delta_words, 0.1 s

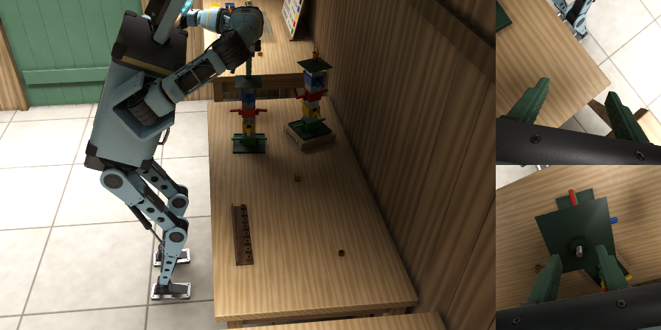R -6 840 1704, -1 100 1, 4 -1 100, 44. L -111 995 2021, -31 90 -31, -70 1 72, 72. Base. Camera 1968, -1 61 79, 100 1 0

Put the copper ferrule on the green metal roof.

R right 7 up 35 near 19 tipaway 3 cw 5 close 3 L right 0 B500500500
